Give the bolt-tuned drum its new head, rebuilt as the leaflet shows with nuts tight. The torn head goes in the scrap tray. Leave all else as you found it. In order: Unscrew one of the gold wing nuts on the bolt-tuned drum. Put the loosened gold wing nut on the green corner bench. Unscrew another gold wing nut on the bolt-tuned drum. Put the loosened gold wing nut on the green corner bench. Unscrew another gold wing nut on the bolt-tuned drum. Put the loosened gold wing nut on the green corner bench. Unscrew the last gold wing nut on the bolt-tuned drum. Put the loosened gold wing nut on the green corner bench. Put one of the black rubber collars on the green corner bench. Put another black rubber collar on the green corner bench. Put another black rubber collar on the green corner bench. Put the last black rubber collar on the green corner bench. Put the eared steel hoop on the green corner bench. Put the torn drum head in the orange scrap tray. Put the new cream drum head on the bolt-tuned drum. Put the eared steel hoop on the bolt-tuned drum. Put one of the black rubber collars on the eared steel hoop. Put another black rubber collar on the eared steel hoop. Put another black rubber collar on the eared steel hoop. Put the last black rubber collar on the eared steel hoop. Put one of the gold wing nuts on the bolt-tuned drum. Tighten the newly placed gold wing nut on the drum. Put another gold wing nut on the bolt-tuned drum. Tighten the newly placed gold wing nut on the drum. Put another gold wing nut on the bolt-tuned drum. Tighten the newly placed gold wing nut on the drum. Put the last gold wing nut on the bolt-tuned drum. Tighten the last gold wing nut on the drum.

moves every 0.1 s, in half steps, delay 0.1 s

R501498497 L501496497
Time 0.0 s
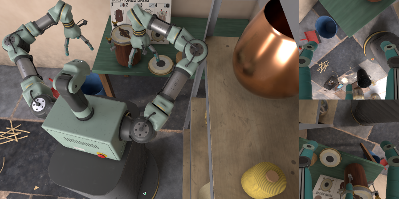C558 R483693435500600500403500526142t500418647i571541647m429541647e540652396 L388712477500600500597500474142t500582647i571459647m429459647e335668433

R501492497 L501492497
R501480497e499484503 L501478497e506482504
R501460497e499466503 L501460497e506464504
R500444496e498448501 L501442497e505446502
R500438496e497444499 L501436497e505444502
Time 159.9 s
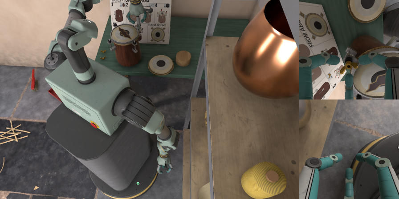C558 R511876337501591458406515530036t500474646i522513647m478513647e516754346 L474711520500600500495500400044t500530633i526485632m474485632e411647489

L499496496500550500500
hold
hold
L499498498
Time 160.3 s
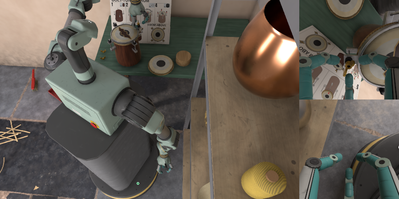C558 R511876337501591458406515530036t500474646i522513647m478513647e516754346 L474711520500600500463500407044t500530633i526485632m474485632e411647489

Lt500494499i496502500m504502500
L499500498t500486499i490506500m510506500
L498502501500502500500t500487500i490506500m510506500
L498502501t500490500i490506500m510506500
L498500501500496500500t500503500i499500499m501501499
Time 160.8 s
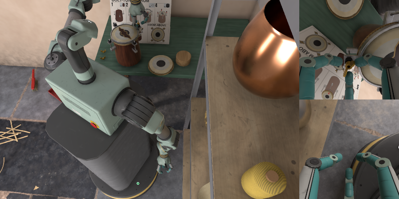C558 R511876337501591458406515530036t500474646i522513647m478513647e516754346 L475711520500600500463500407023t500518633i518490633m483490633e411647489

L499498496500454500500t500500498i495502497m505503497
L499498496500406500500t500495496i491505494m509505494
L498498494500370500500t500491495i488507493m512507493e501518504
L499496496500358500500m509505495
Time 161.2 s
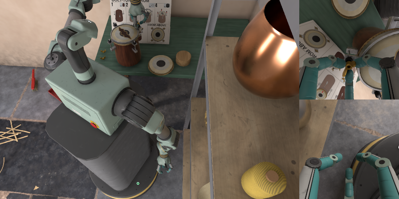C558 R511876337501591458406515530036t500474646i522513647m478513647e516754346 L474712520500600500495500400013t500516631i512493630m489494629e411648489

L500496496500356500500t500494497
L500496496500356500500
L500496496502354499500
L500496496502354499500
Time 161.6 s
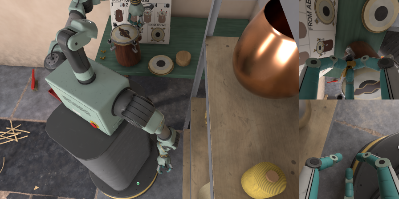C558 R511876337501591458406515530036t500474646i522513647m478513647e517754346 L474711520500600500573500431011t500514631i512493630m490495630e410650489

L500496496500354500500
L501496497500356500500
L501496497500356500500
L501496497500356500500
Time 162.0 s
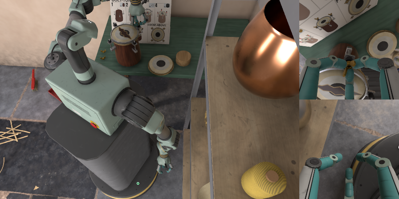C558 R511876337501591458406515530036t500474646i522513647m478513647e517754346 L475711519500600500599500512011t500514631i513493631m490495630e411652490

L502496499500354500500
L502496499500354500500e509524501
L500496500500354500500
L500496500500356500500
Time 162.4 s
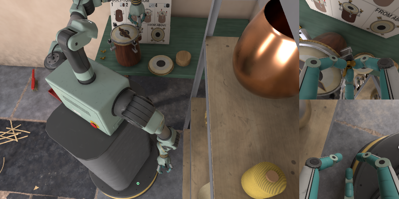C558 R511876337501591458406515530036t500474646i522513647m478513647e517754346 L475711520499600500555500584010t500514631i513493631m490495630e411655490

L500496500500356500500
L500494500500356500500
L497494499500354500500
L497494499500354500500
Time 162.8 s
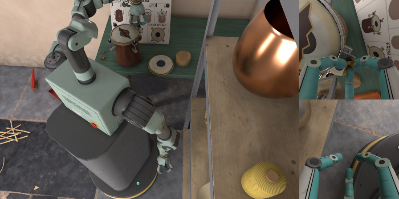C558 R511876337501591458406515530036t500474646i522513647m478513647e517754346 L475711520500600499471500596010t500514631i513493631m490495630e412658491

L497494499500354500500
L497494499500356500500
L497494497500356500500
L497492497500364500500
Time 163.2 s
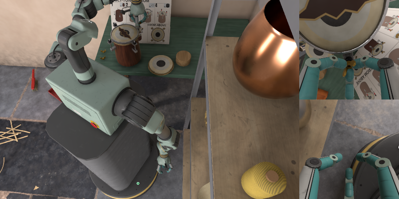C558 R511876337501591458406515530036t500474646i522513647m478513647e517754346 L475711520500600499408500539010t500514631i513493631m490496630e412661491

L497492497500404500500
L497490499500450500500
L499482496
L499476496t500498498i493503496m504500498
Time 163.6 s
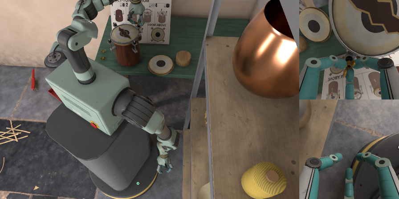C558 R511876337501591458406515530036t500474646i522513647m478513647e517754346 L475710520500600499401500487010t500514631i513493631m490496630e412662491

L499474496
L499476498
Li494504496
hold
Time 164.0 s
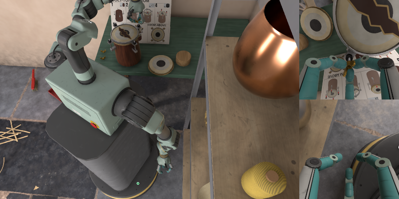C558 R511876337501591458406515530036t500474646i522513647m478513647e517754346 L475706520501600499401500487011t500515631i512493631m490496630e412659491

hold
hold
hold
L475490503500526500500
L448484510500554500500
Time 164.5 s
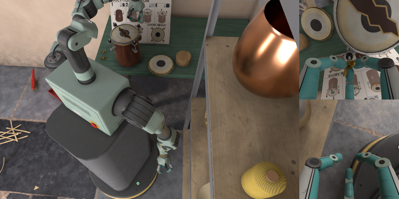C558 R511876337501591458406515530036t500474646i522513647m478513647e517754346 L475706520500600499401500487011t500515631i512493631m490496630e412659491

L411482520500590500500
L389488524500612500500t500497498i493504495
L376494527500626500500t500496498i492505495m506501497e397486504
L372498528500632500500t500495497i491506494m507502496e397490499
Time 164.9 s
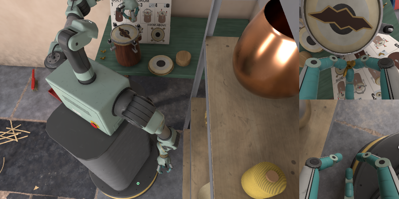C558 R511876337501591458406515530036t500474646i522513647m478513647e517754346 L460704524500600500408500540011t500515631i512493631m490496630e396656492

L372500528500634500500i491506493
L372500530500634500500
L372508528500634500500
L376520527501634502500
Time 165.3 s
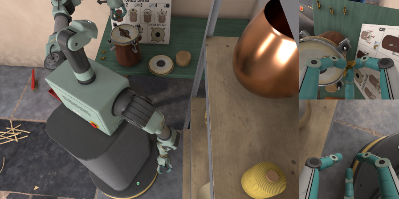C558 R511876337502591458406515530036t500474646i522513647m478513647e517754346 L438704529500600500465500594010t500515631i512493631m490496630e377654490

L381542525501634502500i490506493
L392562525501634502500
L410584521500634500500
L427600516500634500500
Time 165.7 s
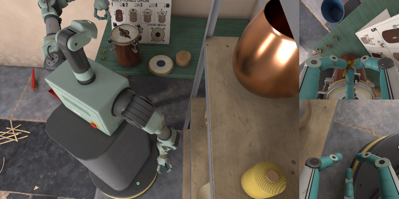C558 R511876337502591458406515530036t500474646i522513647m478513647e517754346 L417712534499600500543500590010t500515631i512493631m490496630e364657487

L448614509500634500500
L463620505500634500500
L479624501500634500500
L489626500502634499500
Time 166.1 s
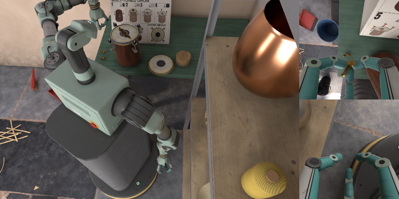C558 R511876337501591458406515530036t500474646i522513647m478513647e517754346 L408733536499600500595501531010t500515631i512493631m490496630e360665486

L497626499502632499500
L499624498502628499500
L501612497500606500500
L500596496499582498500
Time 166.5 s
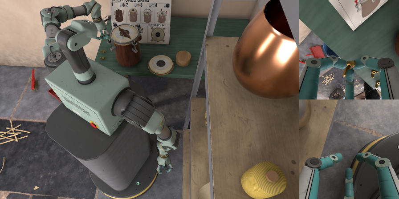C558 R511876337501591458406515530036t500474646i522513647m478513647e517754346 L407755537499600500589501454010t500515631i512493631m490496630e363675487

L500572496499546498500
L499550496502522499500
L501526497t500498499i494504495m504499498
hold
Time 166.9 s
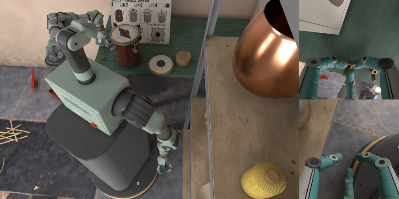C558 R511876337501591458406515530036t500474646i522513647m478513647e517754346 L407769536500600500573500431010t500515631i512493631m490496630e365680487

hold
hold
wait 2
Lt500499499i497502498m502500499
Lt500500501i499500500m501500500
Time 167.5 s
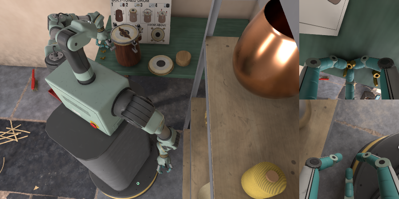C558 R511876337502591458406515530036t500474646i522513647m478513647e517754346 L407769536500600500573500431011t500515631i513493631m490496630e365680487

L499496498t500502500i501499500m499499500
Lt500503500i503499500m497498500
Lt500504500i504498500m496498500
Lt500508500i507496500m491495501
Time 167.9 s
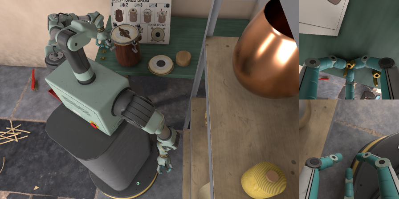C558 R511876337501591458406515530036t500474646i522513647m478513647e517754346 L407769536500600500573500431015t500517631i514492631m488495630e365680487

Lt500507501i506496501m492494502
hold
Lt500502501i502499501
Li501499501m498498501
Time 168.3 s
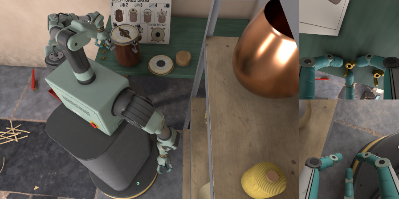C558 R511876337501591458406515530036t500474646i522513647m478513647e517754346 L407769536500600500573500431031t500524632i520488631m480489631e365680487

hold
L501494497m499499501
L501482497
L501458497
L501428497500492500500
